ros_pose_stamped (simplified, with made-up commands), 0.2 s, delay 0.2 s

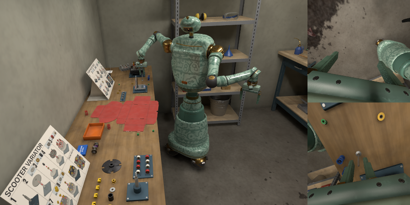R 164 -513 75, 2 0 -100, 59 -81 1, 26. L 154 573 83, 0 0 -100, 0 -100 0, 110. Base. Camera 1692 987 832, -67 -59 -46, -65 76 -4
right_pose: {position: {x: 0.1637, y: -0.5128, z: 0.0749}, orientation: {x: 0.951, y: 0.310, z: 0.009, w: 0.001}}
right_gripper: {position: 0.0256}
left_pose: {position: {x: 0.1542, y: 0.5732, z: 0.0831}, orientation: {x: -1.000, y: 0.000, z: 0.001, w: 0.001}}
left_gripper: {position: 0.1100}
base: {forward: 0.0000, left: 0.0000, turn_left: 0.000}

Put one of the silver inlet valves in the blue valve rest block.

right_pose: {position: {x: 0.1634, y: -0.5132, z: 0.0714}, orientation: {x: 0.951, y: 0.310, z: 0.009, w: 0.002}}
right_gripper: {position: 0.0000}
left_pose: {position: {x: 0.1543, y: 0.5734, z: 0.0827}, orientation: {x: -1.000, y: 0.000, z: 0.001, w: 0.001}}
